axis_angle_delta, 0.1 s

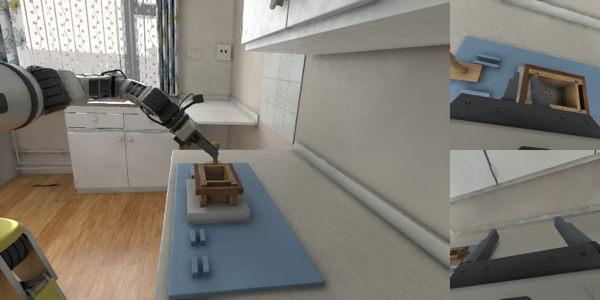R 364 -437 376, 94 33 -7, 33 -94 -3, 110. L 431 358 135, 73 16 -66, 22 -98 0, 23. Base. Camera 505 -344 370, -5 95 -31, 100 7 5

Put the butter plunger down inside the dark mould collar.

right position: 0.0 0.0 0.0
left position: -0.1 1.7 1.1; rotation: 0.06 -0.13 -0.99 3.9; gripper: 3.5
base: 0.0 0.0 0.0
